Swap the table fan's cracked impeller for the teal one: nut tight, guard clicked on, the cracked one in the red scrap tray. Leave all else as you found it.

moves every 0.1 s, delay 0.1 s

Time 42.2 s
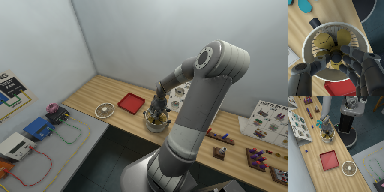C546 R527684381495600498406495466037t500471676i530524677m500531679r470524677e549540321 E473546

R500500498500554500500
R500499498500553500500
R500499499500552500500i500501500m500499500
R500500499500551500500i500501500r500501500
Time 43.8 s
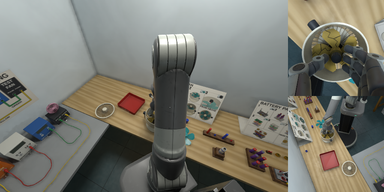C546 R526684381505600501596495528037t500469676i530529678m500529678r470529678e517536321 E473546

R501500501500553500500
R501500501500553500500
R500500501500551500500t500505500i500494500m500495500r500495500
R500500501500545500500t500510500i500490500r500490500
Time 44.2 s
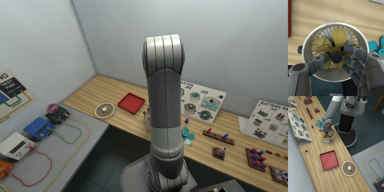C546 R527684381504600497586495449037t500469676i530529678m500529678r470529678e511538323 E473546

R501500501500535499500t500504500i500495500m500495500r500495500
R501500501500518499500t500504500i500495500m500500499r500495500
R499500500500505500500t500501500i500499500m500498499r500500499
Rt500505499i500498500m500496499r500498500
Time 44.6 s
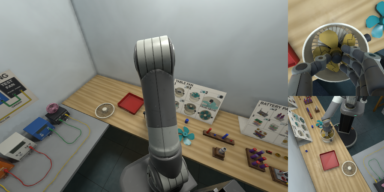C546 R527684381503600495558494418028t500475676i530521678m500527678r470522678e509539324 E473546

Rt500508497i500497499m500494499r500497499
R500500500500494500500t500509497i500496499m500493499r500496499
R500500499500479500500t500509497i500496498m500492498r500496499
R500499499500464500500i500497499m500491498
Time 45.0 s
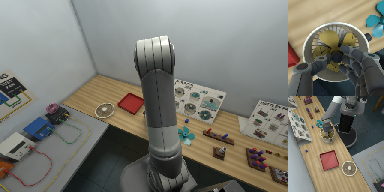C546 R527684381504600496564494423025t500478675i530518677m500526678r470519677e509538324 E473546

R500499498500452500500r500498500
R500500498500445500500
R501500499500443500500i500499500
R501499499500444501500m500491498r500499500
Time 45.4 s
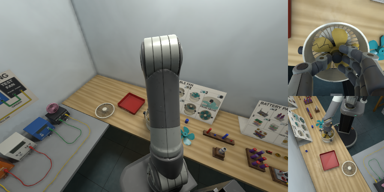C546 R526684381506600499599494488025t500478675i530516676m500526678r470516677e515536322 E473546

R501500499500445501500
R501500499500445500500e521497496
R501499500500446500500
R502500500500448501500
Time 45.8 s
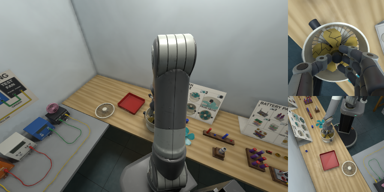C546 R527684380505600503575494566025t500478675i530515676m500526679r470516677e523535320 E473546

R502500501500450501500
R501500501500451500500
R501500501500450500500
R501500501500450501500
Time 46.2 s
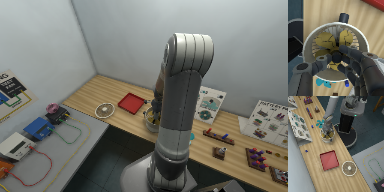C546 R527684380501600506507494600024t500478675i530515676m500526678r470516677e530535319 E473546

R501500502500451501500
R501500502500451500500
R500500502500450500500
R500500502499450500500
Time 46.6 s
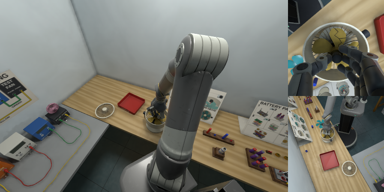C546 R528684380497600505436495576024t500478675i530515676m500526678r470516677e539536319 E473546

R500500502499449500500
R499500502500448501500e524508503
R499501502500447501500
R499500502500446500500t500509497i500499500m500491497
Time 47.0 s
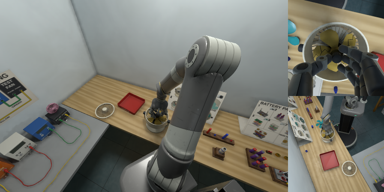C546 R528684381495600501400495508024t500478675i530515676m500526679r470516677e548539320 E473546

R498500501500446500500m500490497
R498500501500450500500
R499500501500456500500
R499497500500470500500
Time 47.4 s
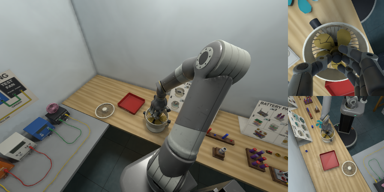C546 R527684381496600497425495435024t500478675i530515676m500526679r470516677e554542322 E473546

R499492499499487500500
R499486499
R499480500
R500479500
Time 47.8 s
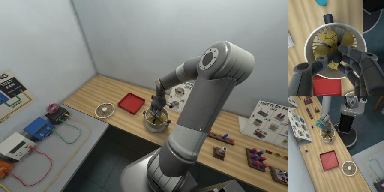C546 R527679381497600496439495421024t500479675i530514676m500526679r470516677e554540318 E473546

R500481500
R500488500
hold
hold
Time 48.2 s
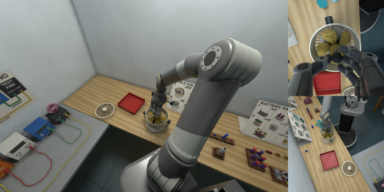C546 R527672381497600496438495421024t500479675i530514676m500526679r470516677e553537314 E473546

hold
R494500501500502500500
R486500501501504500500
R473500503501506500500
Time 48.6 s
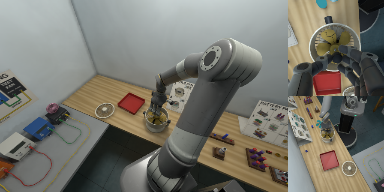C546 R525673381497600496437494423024t500479675i530514676m500526679r470516677e551537315 E473546

R461500504501509499500
R451500505501512499500
R445499505501514499500
R444499505500514500500
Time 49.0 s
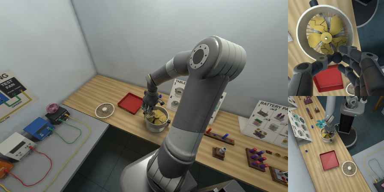C546 R510673383497600497428496431024t500479675i530514676m500526679r470516677e545537319 E473546

R444501505501514500500t500507498m500488497r500499500e478507519
R445504505501514499500
R447508505501513499500
R452518505501512500500
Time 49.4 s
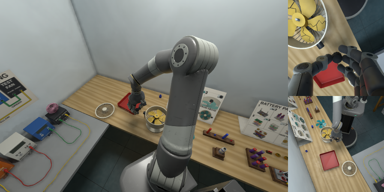C546 R482674385499600499413498451024t500479675i530514676m500526679r470515677e531541330 E473546

R459527504501511500500
R470536503500508500500
R480542502501505501500
R490545501501502501500
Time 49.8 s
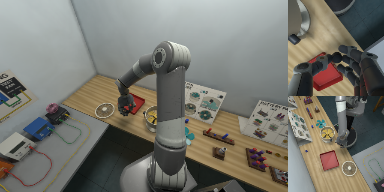C546 R466687387500600499407499464024t500478675i530514676m500526679r470515677e520551343 E473546

R497546500
R500545500
R501542500
R502533500
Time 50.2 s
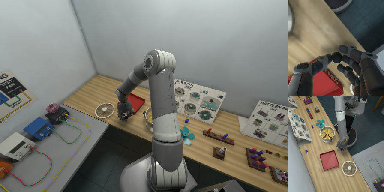C546 R464707387499600499406499465024t500478675i530514676m500526679r470515677e514562352 E473546

R502523500
R501515499
R501510500t500506499m500491497
R500505500t500502500m500497499
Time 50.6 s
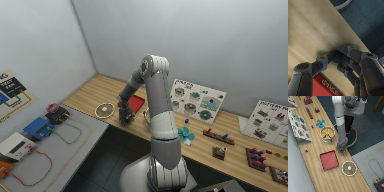C546 R464717387499600499406499465024t500478675i530514676m500526679r470515677e512567356 E473546

Rt500499500i500501500m500501500r500501500
R500501500t500498499i500503500m500502500r500503500
Rt500496500i500504500m500503500r500504500
R501501500t500495500i500505500m500504500r500505500
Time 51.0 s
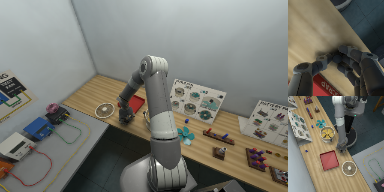C546 R464717387499600500406499465027t500477675i530516676m500528679r470516677e511567356 E473546

Rt500489500i500513501m500510500r500513501
Rt500487500i500512501m500510499r500512501
Rt500488500i500510501m500509499r500509501
Rt500491501m500503500r500504501
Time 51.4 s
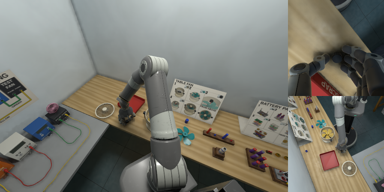C546 R464717387499600500406499465045t500467675i530528677m500536678r470528678e511567356 E473546

Rt500494501i500502501m500496501
Rm500493500r500501500
Rt500499501m500498500r500501500
Rt500501500i500499500m500499500r500500499
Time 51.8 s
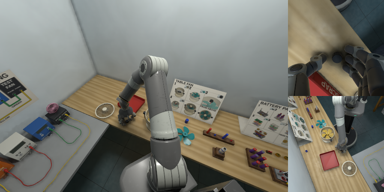C546 R465717387499600500406499465048t500462675i530531678m500534678r470531678e511567356 E473546

Rt500506499i500497499m500499499r500497499
R500500500t500510498i500495499m500496499r500495499
R500495500t500510498m500495499
R500487500t500508498m500495499
R500476500t500496502i500504501m500501501r500504501
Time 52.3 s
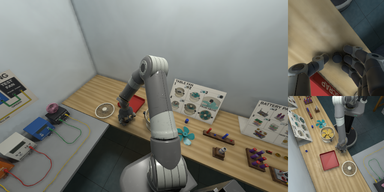C546 R465716387499600500406499465036t500471674i530527677m500530677r470527677e512565354 E473546

R500466500m500502501r500505501e513481487
R500455500e516475482
R501448500e516472476
R507446499t500499500e517471472
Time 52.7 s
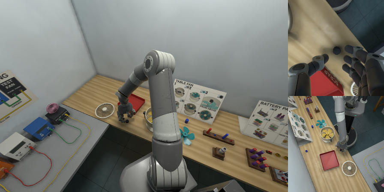C546 R465699387499600500406499465041t500467676i530531678m500531678r470531678e518554346 E473546

R515448498t500496500i500504500m500504500r500504500e519472470
R527454498499501500500t500494500i500506500m500506500r500506500e522473468
R539464496e524477468
R548477495499501500500e525481471
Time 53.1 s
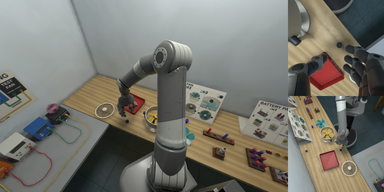C546 R474678386499600500406499466049t500463676i530535678m500535678r470535678e528542331 E473546

R553487494
R556495494499501500500
R557499494499501500500
R556500494499501500500
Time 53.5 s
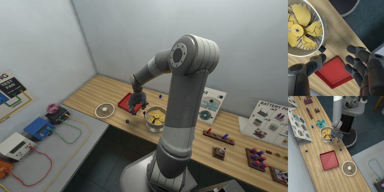C546 R497673384498600500406498467053t500461676i530537678m500537678r470537678e538536320 E473546

R555500494
R551500495500501500500
R543500495
R531500497
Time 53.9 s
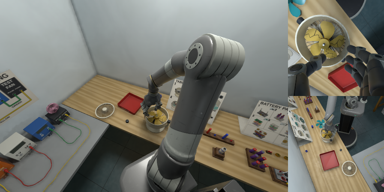C546 R520673381497600500405497468053t500461676i530537678m500537678r470537678e544535313 E473546

R518500498499501499500
R508500499
hold
hold
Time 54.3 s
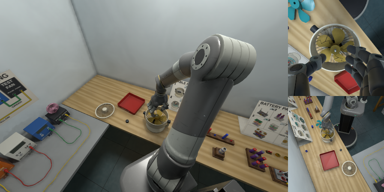C546 R527673381497600499405497469053t500461676i530537678m500537678r470537678e546534312 E473546

hold
R500505501
R500511501
R500520501
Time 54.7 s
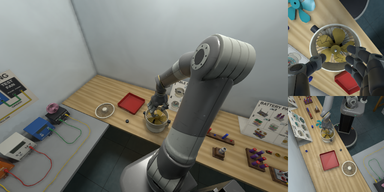C546 R527674381498600499405498469053t500461676i530537678m500537678r470537678e546535315 E473546

R500526500
R500526500
R500522500
R500516499
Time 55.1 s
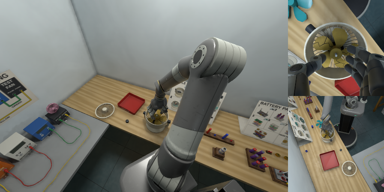C546 R527684381498600499405497469053t500461676i530537678m500537678r470537678e548539321 E473546

R500510499
R500505499
hold
hold
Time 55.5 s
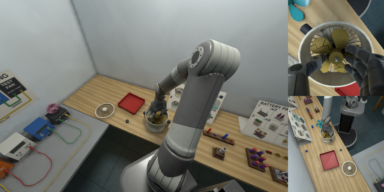C546 R527689381498600499405498469053t500461676i530537678m500537678r470537678e549541324 E473546

Rt500504500i500495500m500496500r500496500
Rt500511500i500489500m500489500r500489500
Rt500506499i500497499m500497500r500497500
Rt500512497i500494498m500495499r500495499
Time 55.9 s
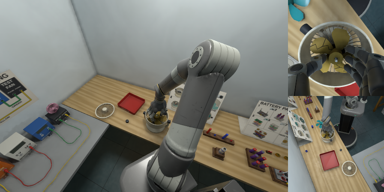C546 R527689381498600499405498469041t500466676i530530678m500531678r470531678e549541324 E473546

Rt500516495i500492498m500492498r500492498
Rt500514496
hold
Rt500511497i500497500m500490498r500497500
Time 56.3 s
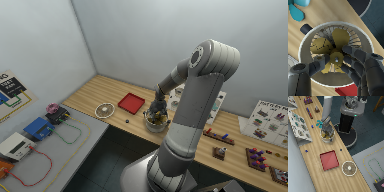C546 R527689381498600499405498469035t500473674i530523676m500531678r470524676e549542324 E473546

R499499500i500498500m500489498r500498500
R499496500t500511497i500498500r500498500
R498491500t500511497i500498500m500488498
R498484500
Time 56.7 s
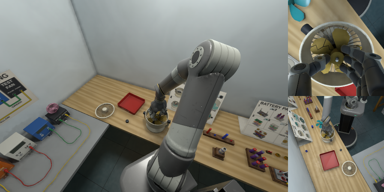C546 R528688381498600499405498469034t500473674i530521676m500531678r470522676e549541324 E473546

R499478500t500511497
R499471500t500509498i500501500m500489497
R499467500t500507498m500491497r500501500e495488476
R499473500t500505499i500502501m500492498r500502501e496491480
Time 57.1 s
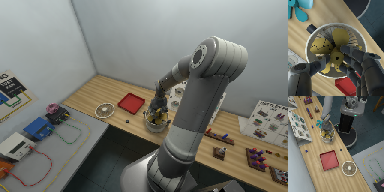C546 R527677381498600499405498469034t500473675i530520676m500531679r470521676e546536314 E473546

R500483500t500503499i500503501m500492498r500503501e497494488
R500492501t500502500r500503501
R500497500m500493498
Rm500492498
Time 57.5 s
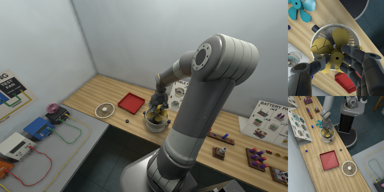C546 R527671381498600499405498469035t500472675i530523677m500531679r470524677e545534311 E473546

R500500500t500504499m500492498
R499500501
R496496504500502500500
R491493509500504500500
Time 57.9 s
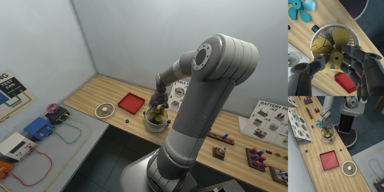C546 R527670381498600499405498469035t500472676i530523677m500531678r470524677e545534311 E473546

R480494520500509500500
R470497531500514500500
R463498539500517500500
R459498541500520500500
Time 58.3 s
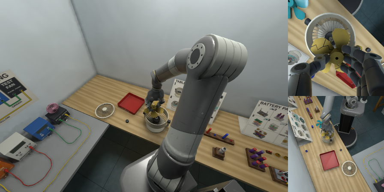C546 R517668392498600499401498485035t500472676i530523677m500531678r470524677e542538321 E473546

R458499541501522500500
R457502542501523500500
R458508542501521500500
R459513542501518500500
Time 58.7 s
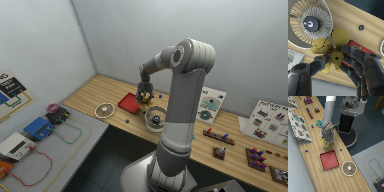C546 R498669410498600500402498519035t500472676i530523677m500531678r470524677e533547338 E473546

R460516541501517500500
R460519540501516500500
R462525538501514500500e476538533
R467532534501512501500e477540530
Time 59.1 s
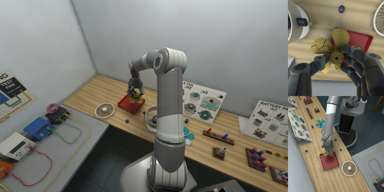C546 R482675426498600500409499541035t500472676i530523677m500531678r470524677e523558350 E473546

R477539525502508501500e481537524
R485541516502505500500
R493532507
R499520503
